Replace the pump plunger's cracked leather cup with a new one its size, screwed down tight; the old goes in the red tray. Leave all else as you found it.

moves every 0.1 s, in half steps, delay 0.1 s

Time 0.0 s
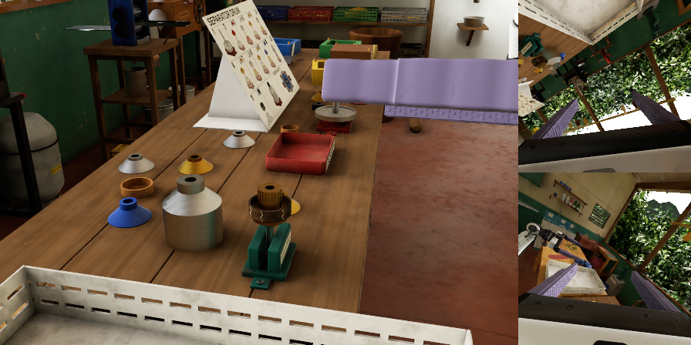C524 R566495428425507434437461567128e628558503 L517526340412507547453467418128e606590315

hold
B504500505
B514500518
L498502500 B528501535
R494502500 B541502549
L496502498 B549502559
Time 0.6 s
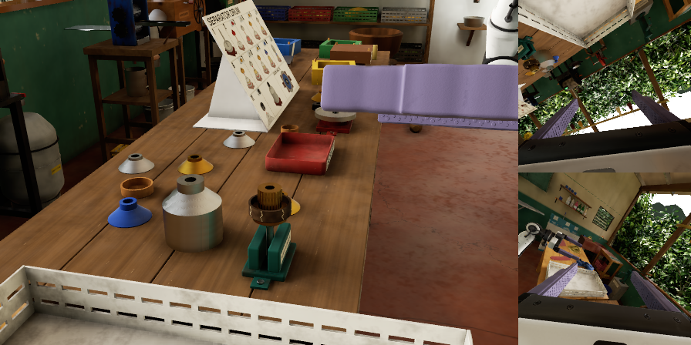C524 R557495424430507429432461562128e617558504 L514526332409507540460467415128e605590314

B552503564
L500500498 B551503564
B547503558
B538502547
B526501533
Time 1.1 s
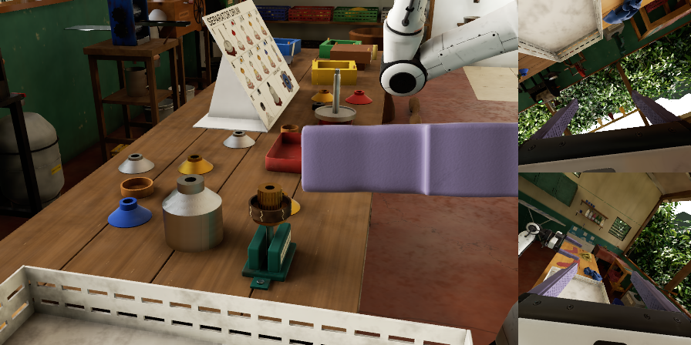C524 R526495408449507414419461545128e567558500 L506526309402507518480467408128e600590312

L504498501 B512500516
L501498503
hold
R501500503
hold
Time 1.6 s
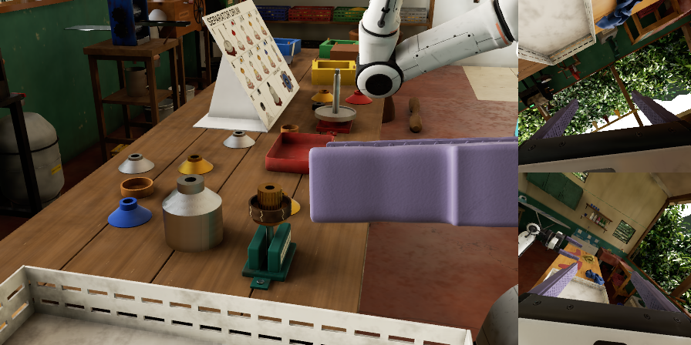C524 R522495404453507412418461541128e554558497 L506526305401507514484467407128e598590312

hold
hold
E496500
E476502
E445504
E413506
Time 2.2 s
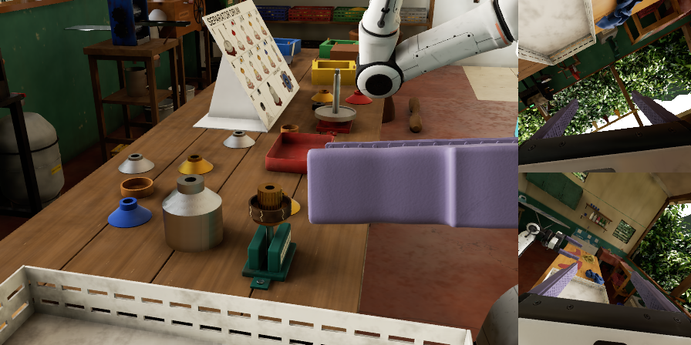C524 R522495405453507412418461541128e554558497 L506526305401507514484467407128e598590312

E393507
E391507
E408506
E441504
hold
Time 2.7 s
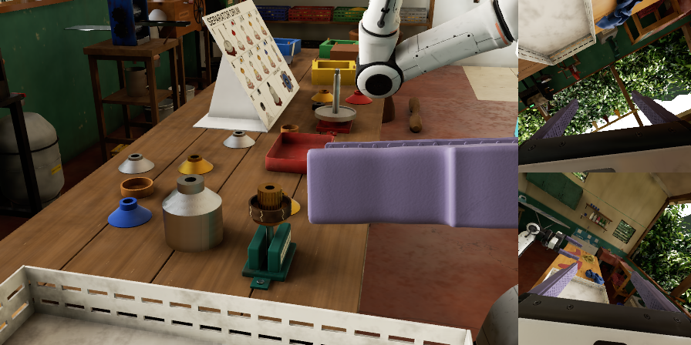C524 R522495405453507412418461541128e554558497 L506526305401507514484467407128e598590312

hold
hold
hold
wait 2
R500518506503500495497 L494506506494500495500
R498540515507502488491 L488512514491500490500
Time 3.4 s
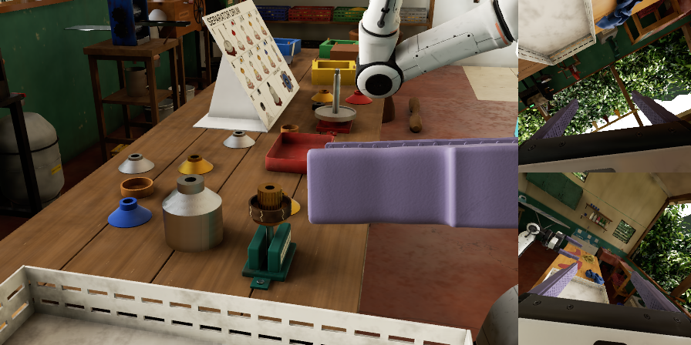C524 R522495405453507412418461541128e554558497 L506526305401507514484467407128e598590312

R499566525513504481500 L479520527485502484500
R500588534518506476492 L475526535479504479500
R499600538518508471500 L472530540476506478500
R498606540518508469493 L471530542474506477500
R500606540520510469500e536520529 L472532544473506475500
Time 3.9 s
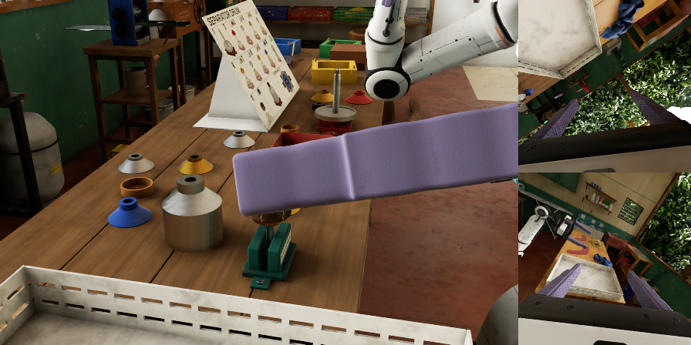C524 R522514412452527416413472541111e561562505 L500532312404525514476455414128e597584302

R500606542520512471493e535516525 L475532547475508474495
R500606542520512471500e533512527 L477532549475510474500
R498606542520512471493e533510525 L480530552476512476492
R499606544522514470500e530508522 L483530555478514475500
R501604544521514473493 L486530557478514475488
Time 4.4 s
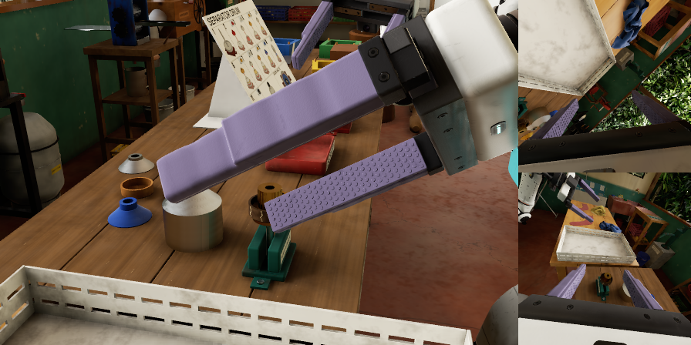C524 R521544423455554429413489547090e572567513 L493541325414550512457444429128e587565286

R502592539520514477500 L489530554480514475500e442416480
R502582535517512480500 L491530553482514476494e428454510
R500566527514510483500 L492528557482516476500e411490538
R500548521511508488500 L495530564482518474494e405496552
R500526513506506494500 L496528570482518474500e413480550
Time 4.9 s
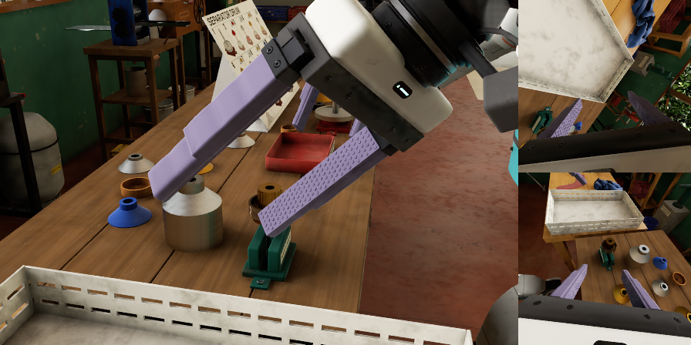C524 R522568433461574445418499557083e579569517 L490549340430571510436444447110e569548284

R499510504503502497497 L499528573484520474492e422468547
L504528576484520474500e429464549
R500498500 L507528577484520474491e434462552
L512528580485520473500e441458552
L514528581487522472489e447450552
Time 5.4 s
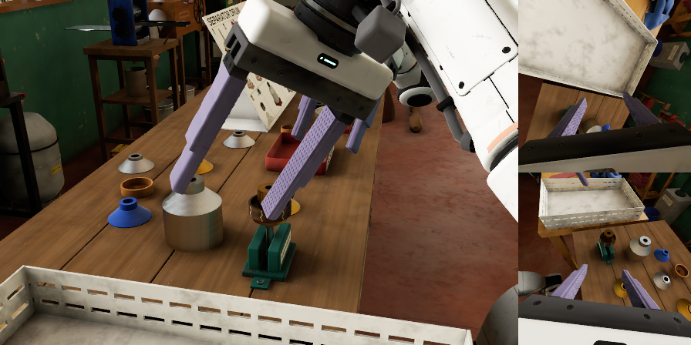C524 R522572435462577448419500558080e579569517 L490557361452588507415456470087e547540299

L516528585488522474500e452448554
L521526590490522474488e455448564
L525526595492522473500e458448574
L525526595494524473490e463448576
Re500500500 L524526591494522473500e472448578
